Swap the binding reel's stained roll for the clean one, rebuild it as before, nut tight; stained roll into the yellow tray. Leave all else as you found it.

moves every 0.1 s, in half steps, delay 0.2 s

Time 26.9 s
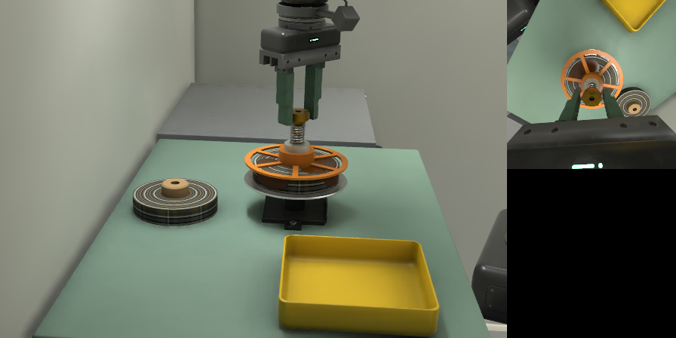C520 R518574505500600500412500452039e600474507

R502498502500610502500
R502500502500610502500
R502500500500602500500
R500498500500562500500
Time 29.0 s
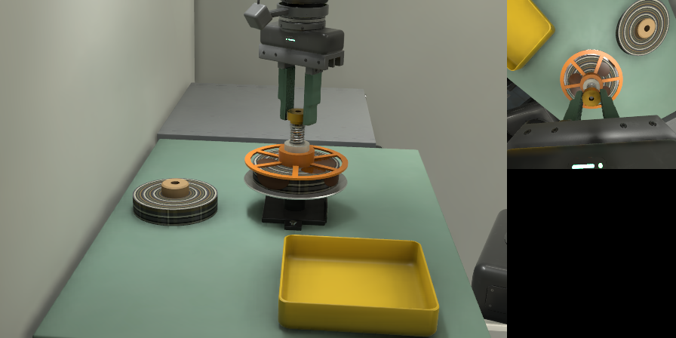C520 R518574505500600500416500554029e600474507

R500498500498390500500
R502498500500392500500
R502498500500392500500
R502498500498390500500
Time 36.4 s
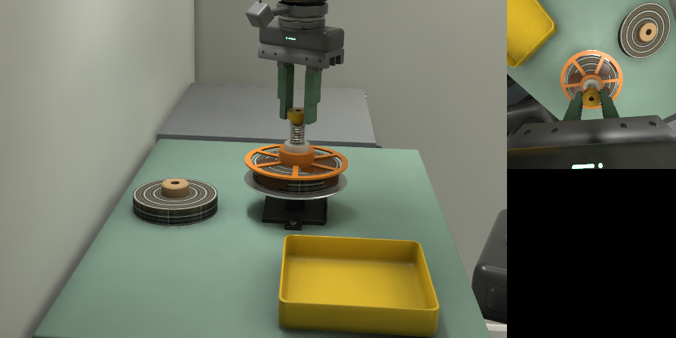C520 R517574505500600500411500546029e600474508

R500500502500390500500
R500500502500390500500
R500500502500390500500
R500500502500390500500
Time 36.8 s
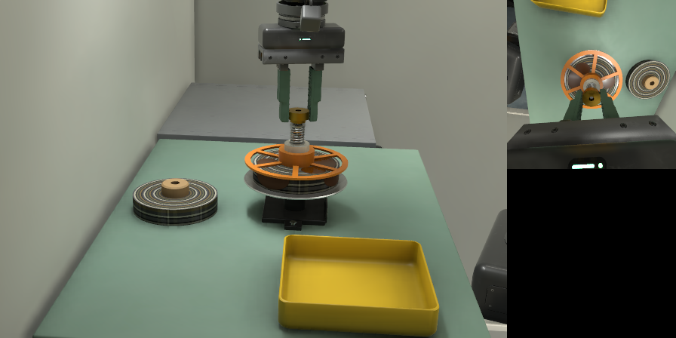C520 R517574505500600500406500465029e600474508

R500500502500390500500
R500500502500392500500
R500500502500392500500
R500500502500390500500
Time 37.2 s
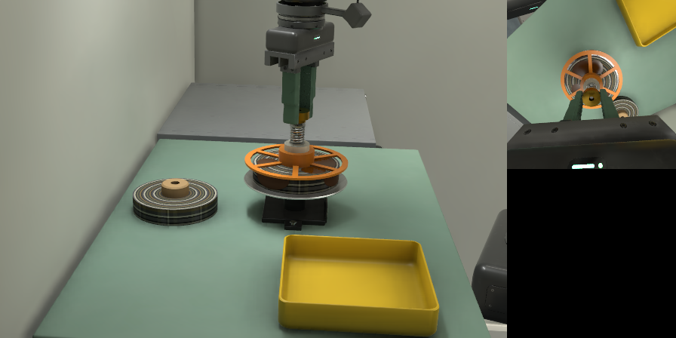C520 R518574505500600500454500411029e600474508

R500500502500390500500
R500500502500390500500
R500500502500390500500
R500500502500390500500
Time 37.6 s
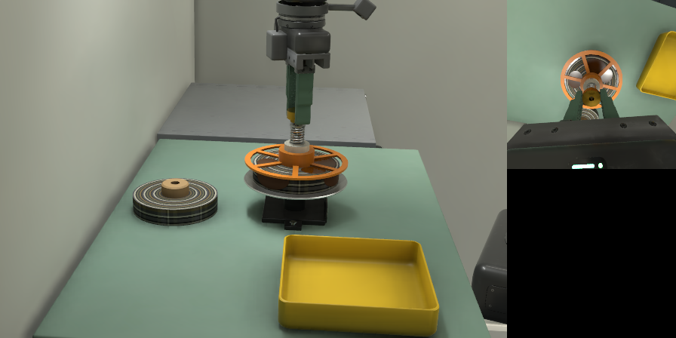C520 R518574505500600500544500410029e600474507

R500500502500390500500
R500500502500390500500
R500500502500390500500
R502500500500392500500
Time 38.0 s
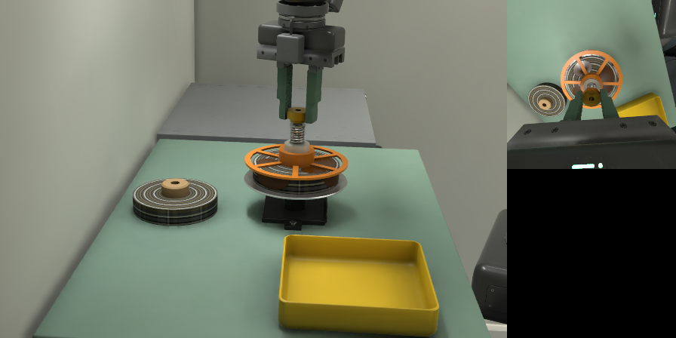C520 R517574505500600500593500463029e600474507

R502500500500392500500
R502500502500390500500
R500498502500390500500
R500496502500390500500
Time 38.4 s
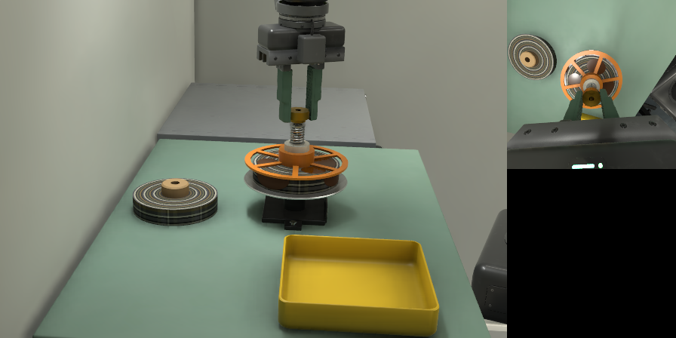C520 R517574505500600500590500543029e600474508

R502494500500390500500
R502494502500398500500
R500496502500438500500
R500498500500478500500
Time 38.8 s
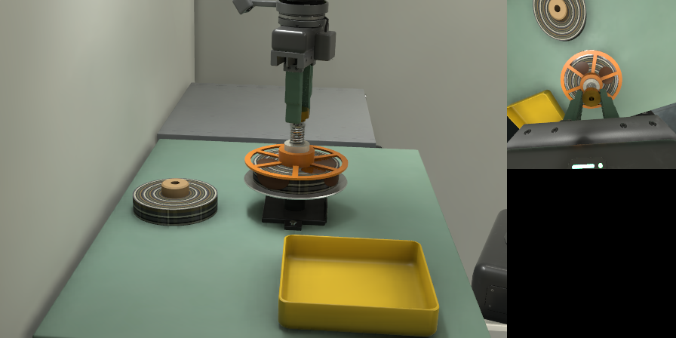C520 R517573505500600500528500596029e601474508

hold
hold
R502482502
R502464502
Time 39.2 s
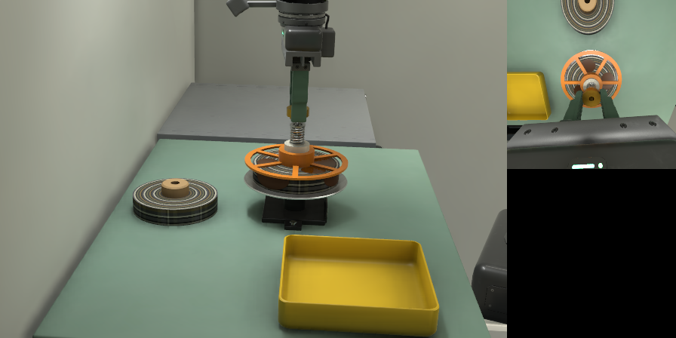C520 R517573505500600500500500600029e601474508

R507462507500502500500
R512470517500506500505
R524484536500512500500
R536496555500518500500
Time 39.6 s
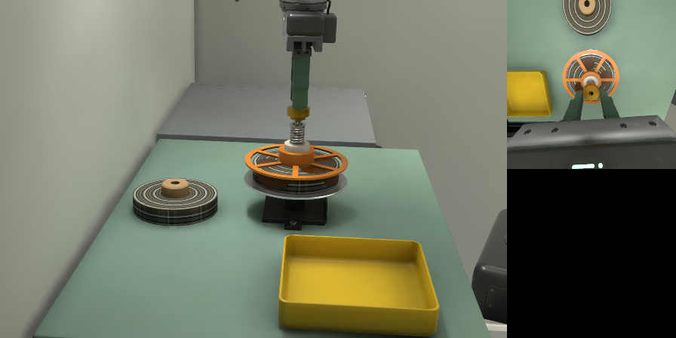C520 R518567506500600500500500600030e603473508

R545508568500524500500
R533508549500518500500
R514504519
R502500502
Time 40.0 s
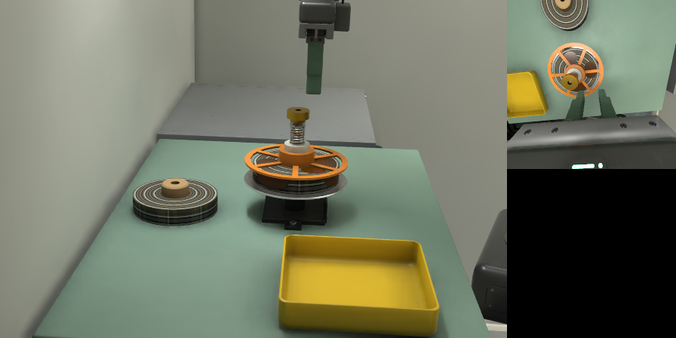C520 R526566518500600500515500599025e611472511

R500500500500500500521
R490498485500496500500
R476498460500488500500
R466498445500482500500
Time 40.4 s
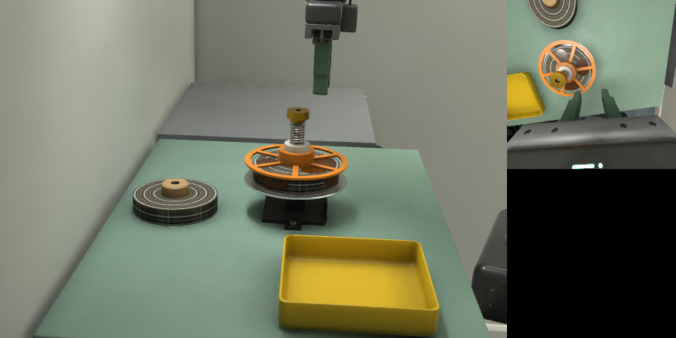C520 R527567519500600500516500599045e612472511

R464500445500482500500
R471508457500486500500
R483520474500492500500
R493530489
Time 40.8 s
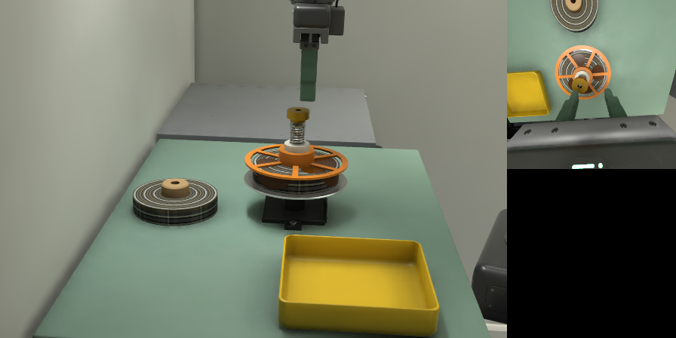C520 R520566509500600500505500600046e606473509

R500534498
R502526500
hold
hold
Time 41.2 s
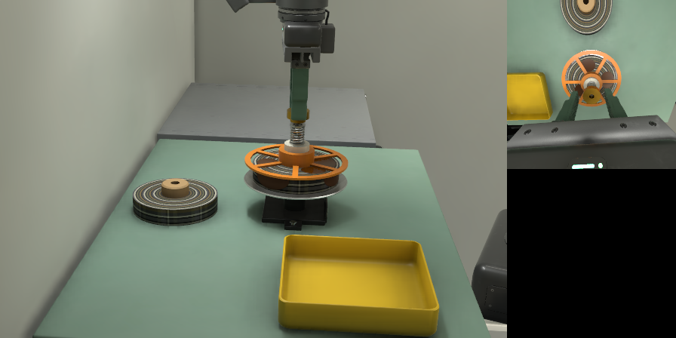C520 R517573505500600500502500600046e600474507

R500498502500500500477
hold
hold
hold
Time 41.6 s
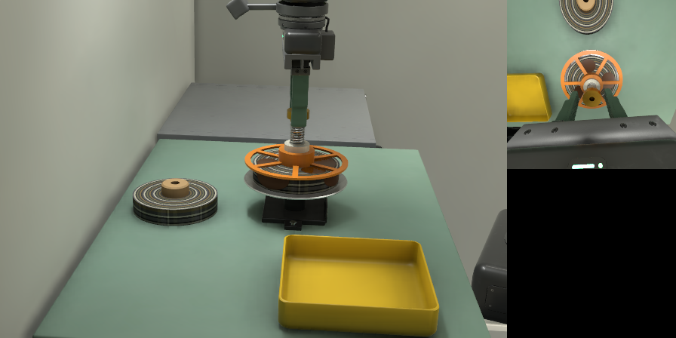C520 R517574505500600500502500600046e600474507

hold
R502500500
hold
R502496500
R502492500
R502486500
R502482500
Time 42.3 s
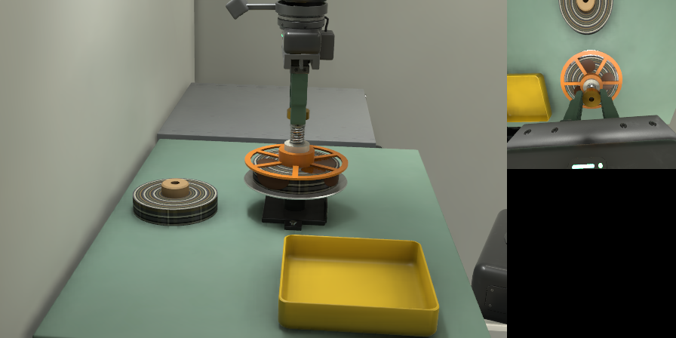C520 R517574505500600500502500600029e600474507

R502498500
hold
hold
hold
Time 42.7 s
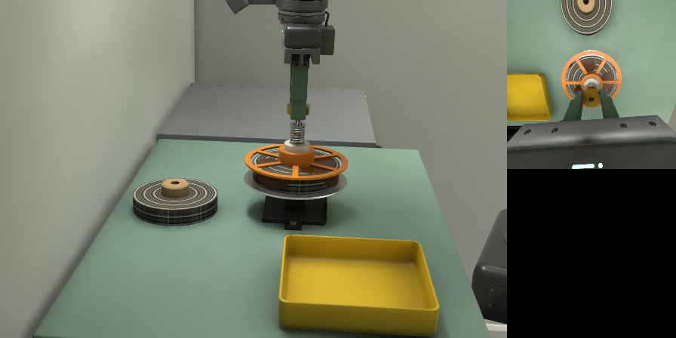C520 R517573505500600500502500600029e600474508

hold
hold
R502498500498500500510
hold
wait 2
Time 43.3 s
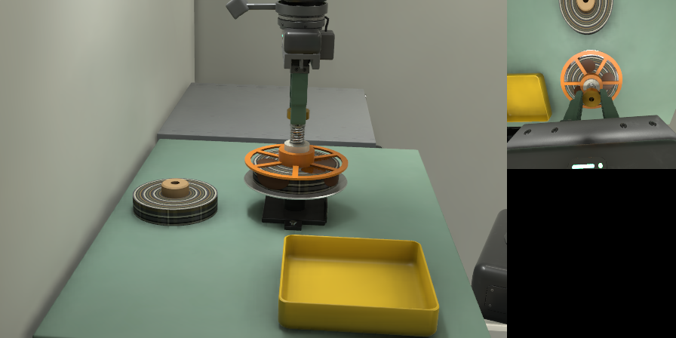C520 R517574505500600500502500600029e600474507

hold
hold
R502500500500516500500
R502500500500556500500
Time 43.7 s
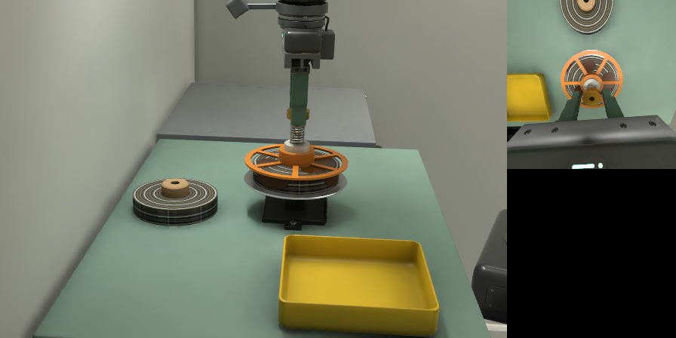C520 R517574505500600500502500600039e600474508

R502500502500588500500
R500500502500600500500
R500498500500602502500
R502498500500604502500
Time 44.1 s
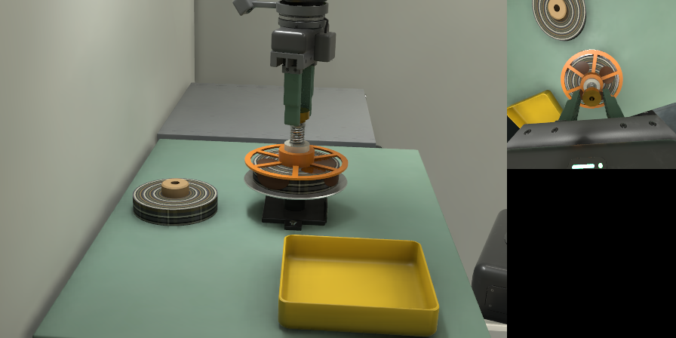C520 R517574505500600500556500583039e600474508

R502498502500604500500
R500500502500602500500
R500500500500602500500
R502498500500602500500
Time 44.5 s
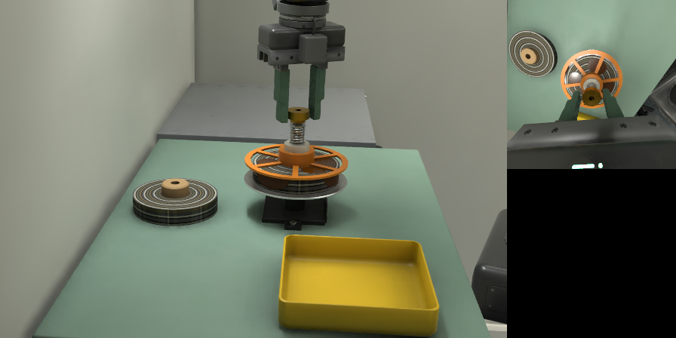C520 R517574505500600500596500528039e601474508

R502498502500602500500
R502500502500604502500
R502500500500588502500
R502498500500546500500
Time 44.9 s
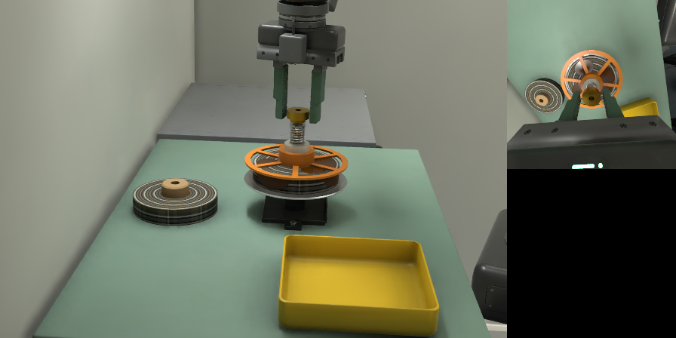C520 R517574505500600501588501453039e600474507

hold
hold
R500500502500500500484
hold
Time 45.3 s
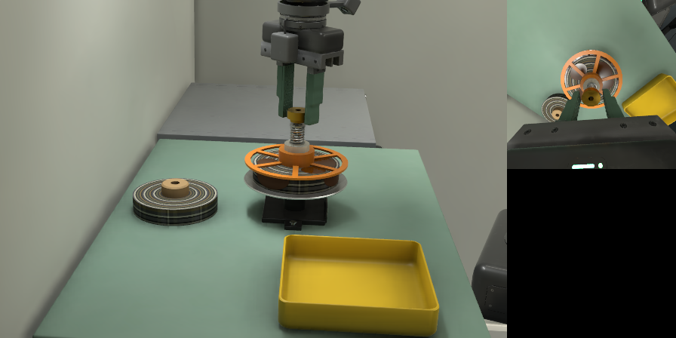C520 R518574505500600501570501428039e601474507

hold
R502498500
hold
hold
R502498500500496500500
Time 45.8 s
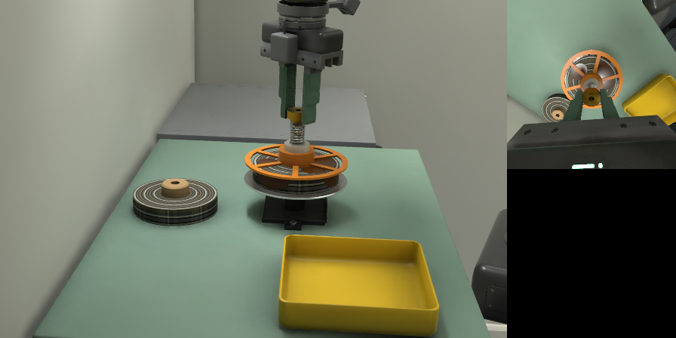C520 R517574505500600501569501428029e600474507

R502498500500464500493
R502498500500424500504
R502498500500400500500
R502498500500394500490
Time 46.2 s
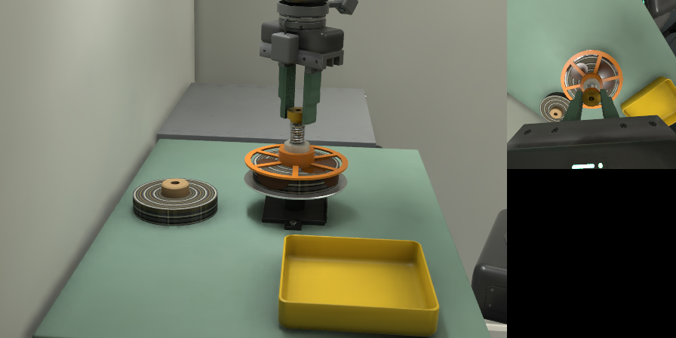C520 R517574505500600501581501442031e601474507

R502498500500394500500
R502498500500396500500
R502500500500396500500
R500500502500394500500
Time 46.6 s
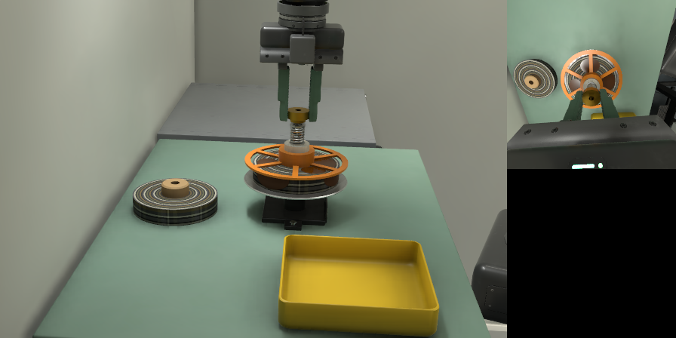C520 R517574505500600500600500507030e601474508

R500498502500394500500
R500496500500396500500
R502494500500396500500
R500494500500398500500
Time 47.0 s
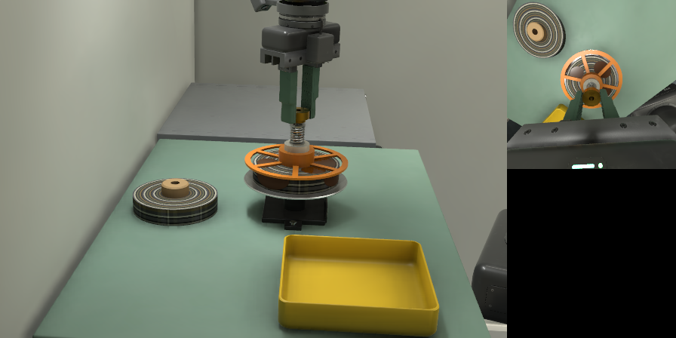C520 R518574505500600500566500575030e600474508

R500494500500430500500
R502496500500472500500
R502496500500494500500
hold
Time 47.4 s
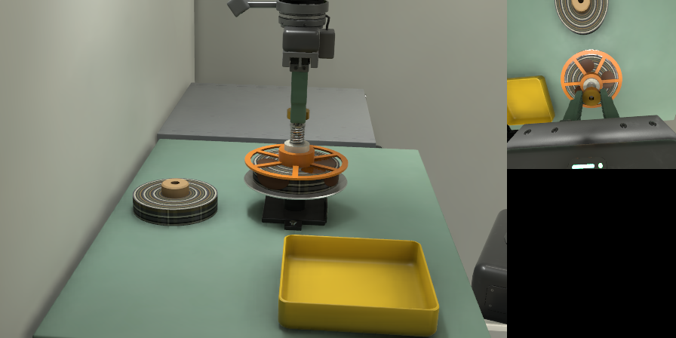C520 R518573505500600500504500600029e600474508

R502498500
R502500502500500500504
hold
hold
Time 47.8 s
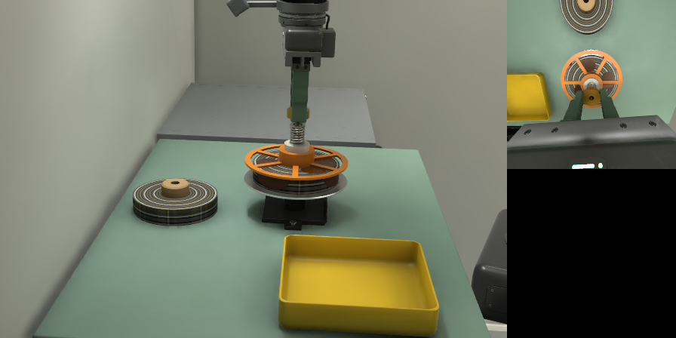C520 R518573505500600500501500600029e601474508

hold
R502498500500500500510
hold
R502500500500508500500
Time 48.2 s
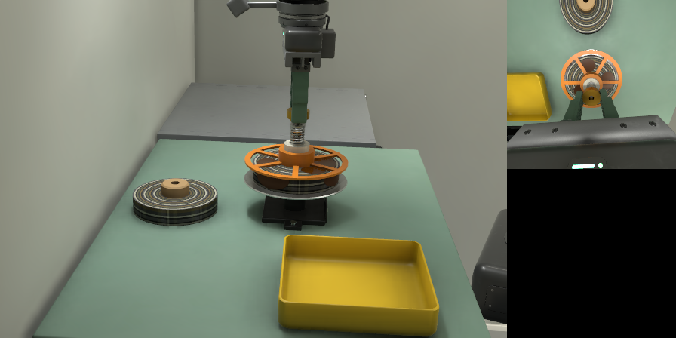C520 R518573505500600500501500600029e601474508

R500498500500546500500
R500498500500588500500
R500498500500606502500
R502500502500608502500
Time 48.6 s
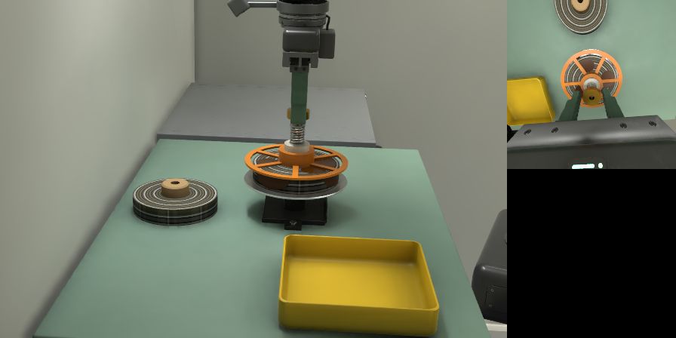C520 R518573505500600500516500599039e600474508

R502500502500610500500
R500498502500610500500
R500498500500610502500
R502500500500610502500
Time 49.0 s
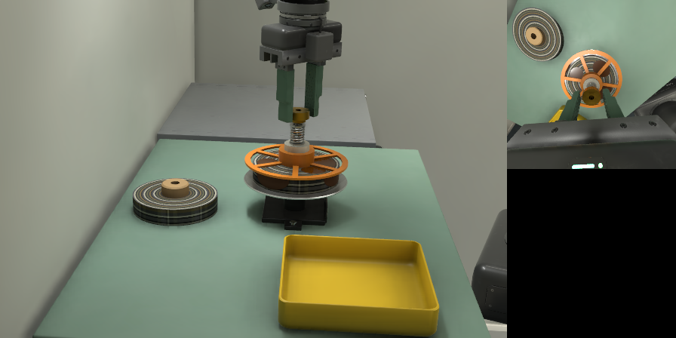C520 R518573505500600500583500555039e601474508

R502500500500608500500
R500500502500608500500
R500500502500610502500
R502500502500610502500
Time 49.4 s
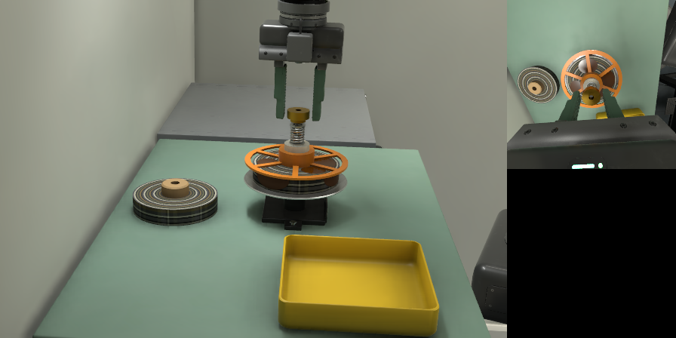C520 R517573505500600501594501465039e601474507

R502498500500610500500
R502498500500610500500
R502500500500608502500
R502500502500608502500
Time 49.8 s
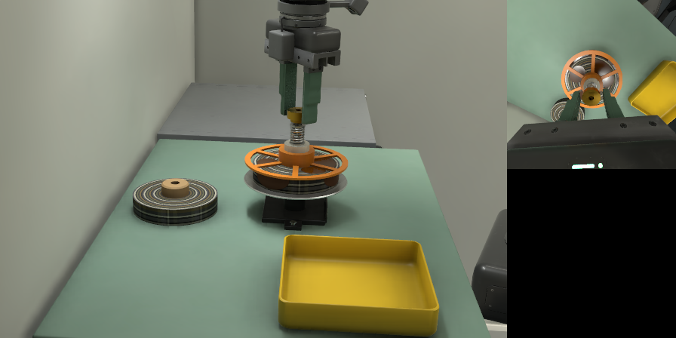C520 R518573505500600501546501411039e601474507

R500500502498610500500
R500500502498610500500
R502500500500610500500
R502500500500610500500
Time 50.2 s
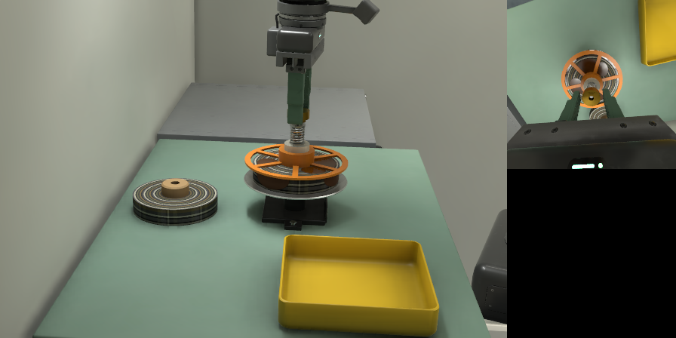C520 R517573505500600501465501406039e600474507

R502500500500608502500
R502500502500608502500
R502500502500610500500
R500500500500610500500
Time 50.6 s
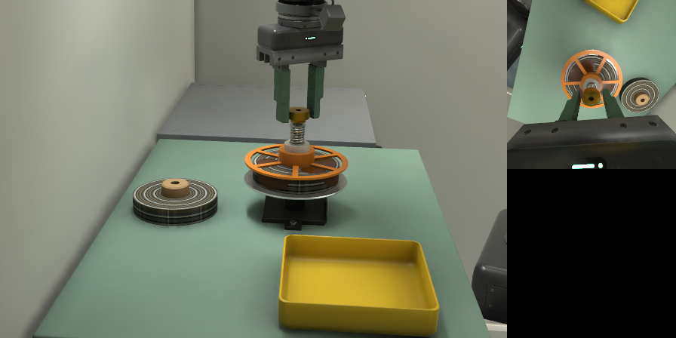C520 R518574505500600501404501472039e600474507

R500500500500610502500
R502500500500602502500
R502498500500562500500
R502498500500522500500
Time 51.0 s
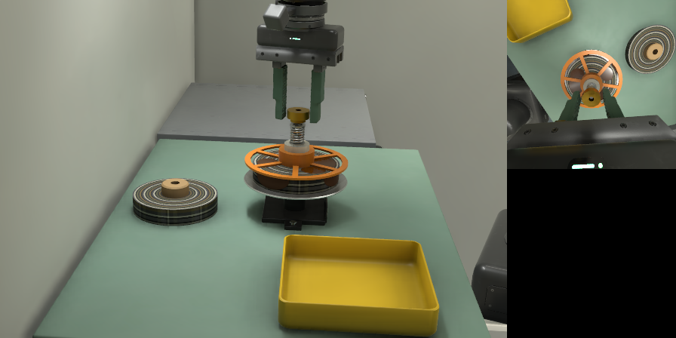C520 R517574505501600501410500544039e600474507

hold
hold
R500500502500498500484
hold
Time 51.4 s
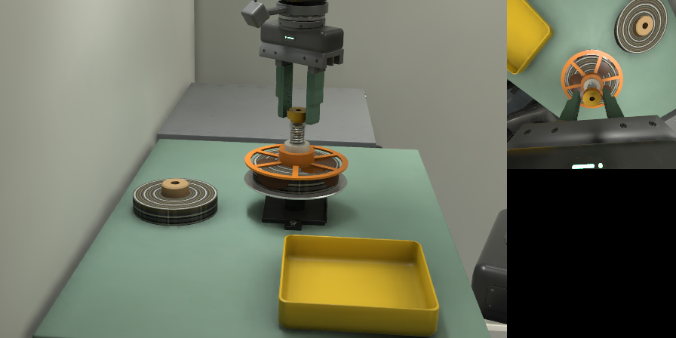C520 R518574505501600501426500568039e600474507

hold
hold
hold
hold
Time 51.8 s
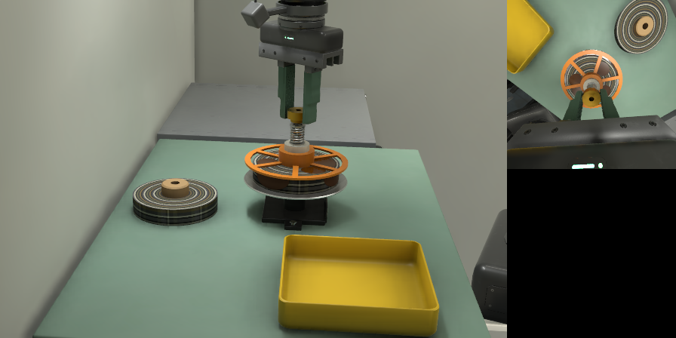C520 R517574505501600501426500567029e600474507

R502498500500492500493
R502498500500454500504
R502498502500412500500
R502498502500394500500
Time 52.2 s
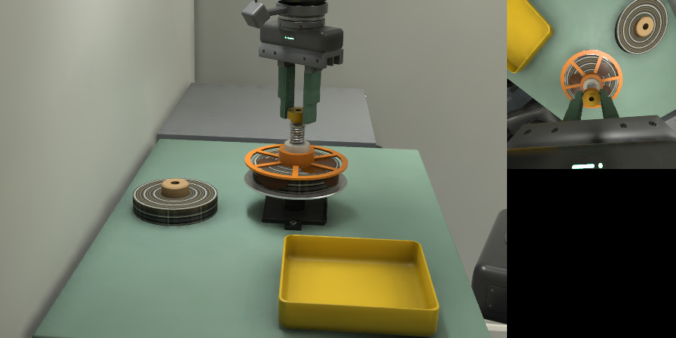C520 R517574505501600501424500565029e600474507

R502498500500392498500
R502496500500392498500
R500496502500390498500
R500496502500390500500
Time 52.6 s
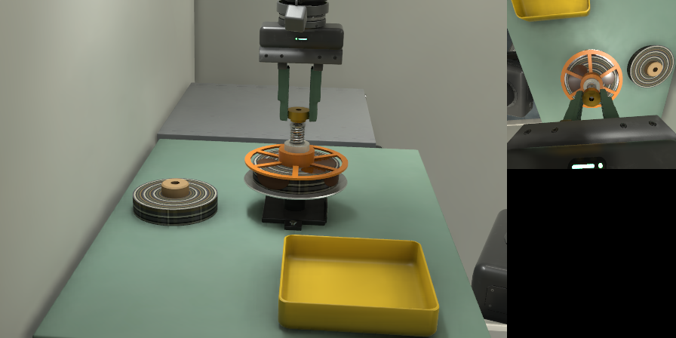C520 R518574505500600501400500497029e600474507

R502498500500392500500
R502498500500390500500
R500498502500390498500
R500498502500392498500
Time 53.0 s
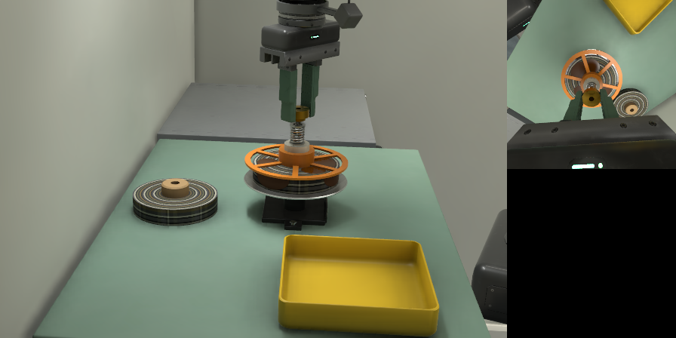C520 R518573505500600501435501424029e601474507

R502498500500390500500
R502498500500390500500
R500498502500390500500
R500498500500390500500
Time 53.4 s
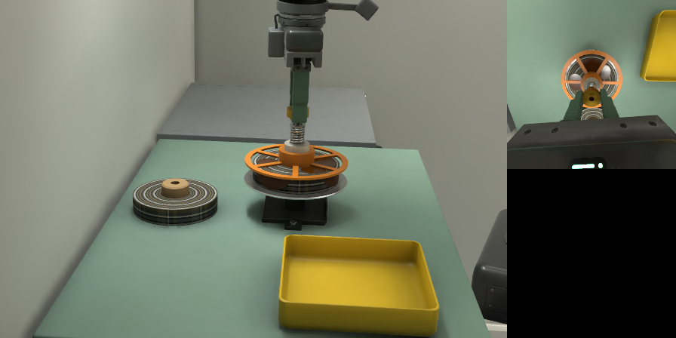C520 R518573505500600501523501403029e601474508

R502498500500392500500
R502498500500392500500
R500498500500390500500
R500498500500390500500
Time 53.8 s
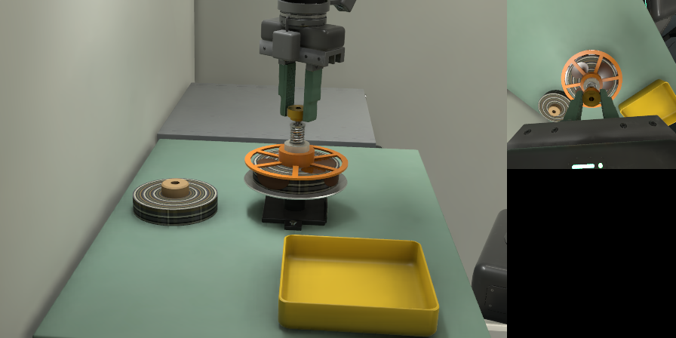C520 R518573505499600501582501443029e601474508

R500498500500390498500
R502500500500390498500
R502500500500392500500
R502498500500392500500
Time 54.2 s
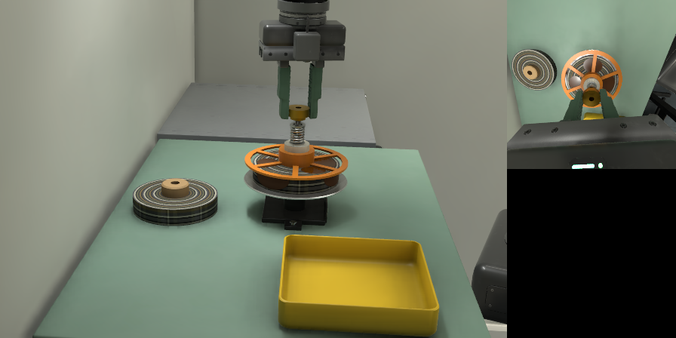C520 R517573505500600500597500523029e601474508

R502496500500390500500
R502496500498390500500
R502496500498398500500
R502498500500438500500
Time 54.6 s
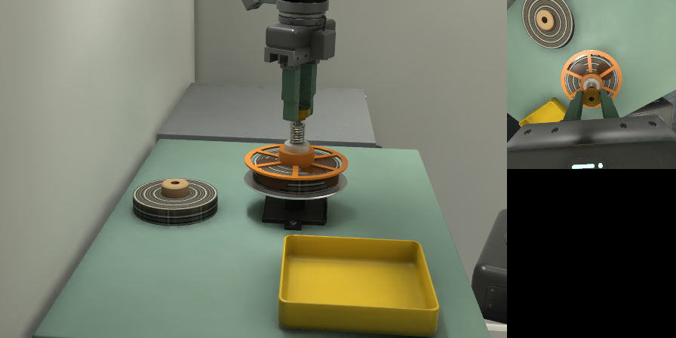C520 R518573505500600500539500592029e601474508

R502498500500478500500
hold
hold
hold
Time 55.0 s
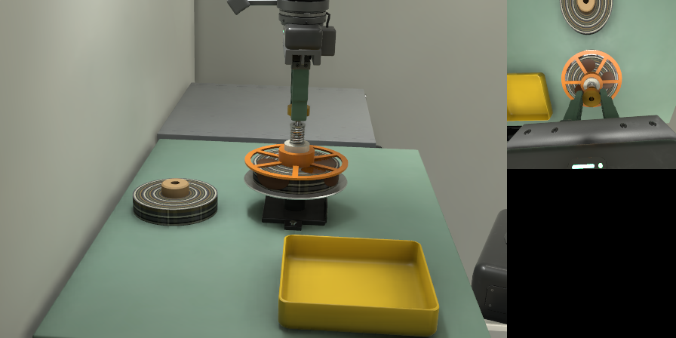C520 R517572505500600500501500600029e601474508

R502494500
R502490500
R502486500
R502488500
R500492502
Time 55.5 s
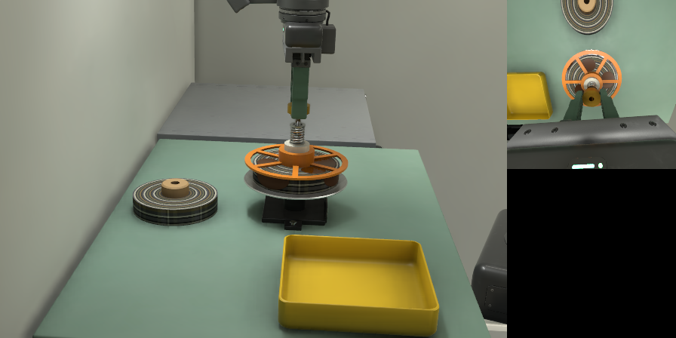C520 R517571505500600500501500600029e601473508

hold
hold
hold
R505482506
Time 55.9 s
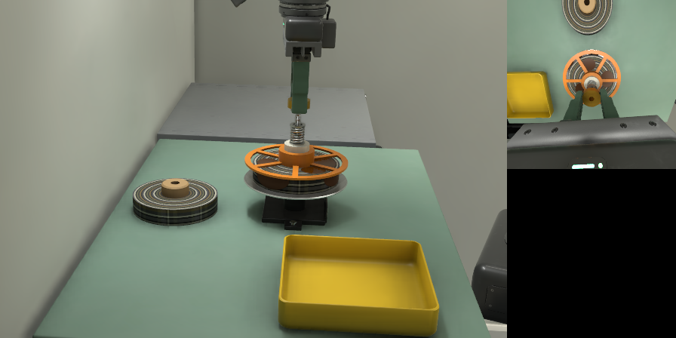C520 R517570505500600500501500600029e602473508

R511468513500504500500
R521476530500510500500
R531492547500516500500
R543506566500522500500
